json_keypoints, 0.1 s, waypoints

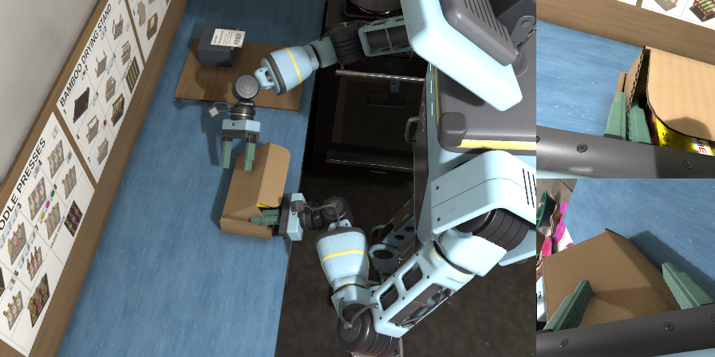R 518 -47 901, 1 82 -57, 71 -41 -58, 90. L 441 96 884, 96 0 -29, 0 -100 2, 3. Base. Camera 300 745 2048, 9 -55 -83, -99 -14 -1
{"right": {"points": [517.0, -145.1, 969.9, 478.7, -24.2, 933.1, 556.6, -69.3, 869.2]}, "left": {"points": [326.2, 96.1, 918.5, 441.1, 84.3, 884.1, 441.1, 107.1, 883.7]}, "base": [0.0, 0.0, 0.000]}

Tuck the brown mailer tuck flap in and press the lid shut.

{"right": {"points": [515.8, -144.6, 967.0, 477.0, -24.0, 929.4, 555.2, -69.3, 865.9]}, "left": {"points": [328.1, 95.3, 920.6, 442.9, 84.1, 885.2, 442.6, 108.3, 884.9]}, "base": [-0.4, 0.4, 0.000]}
